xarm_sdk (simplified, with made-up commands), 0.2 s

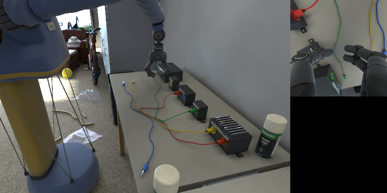R 749 -23 103, 0 0 -100, -97 24 0, 26, tips 0 -25 159, 15 24 160, -15 24 160. Base. Camera 583 -1172 571, 7 88 -47, 100 -7 1
arm.set_servo_cartesian([749.5, -23.3, 102.6, -179.8, -0.1, -103.9])
arm.set_gripper_position(147)
arm.move_thumb(0.0, -25.0, 158.7)
arm.move_index(15.2, 24.0, 160.3)
arm.move_middle(-15.2, 23.7, 159.9)
base.move(0.0, 0.0, 0.0)

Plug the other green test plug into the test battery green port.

arm.set_servo_cartesian([732.8, 38.7, 105.3, -179.9, -0.1, -96.9])
arm.set_gripper_position(148)
arm.move_thumb(0.0, -25.7, 158.6)
arm.move_index(15.2, 24.7, 159.7)
arm.move_middle(-15.2, 24.4, 160.1)
base.move(0.1, 0.0, 0.0)
